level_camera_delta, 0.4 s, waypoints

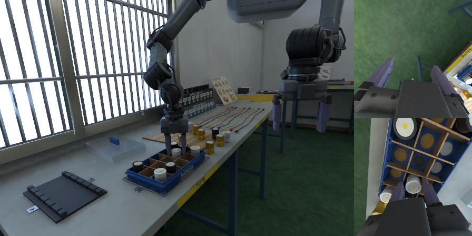R -18 281 663, 0 100 -1, -100 0 10, 44. L 313 162 496, 0 100 0, -96 0 27, 94. Base. Camera 332, -1 24 97, 100 6 0

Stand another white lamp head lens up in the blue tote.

R506469533500500500510 B500500500
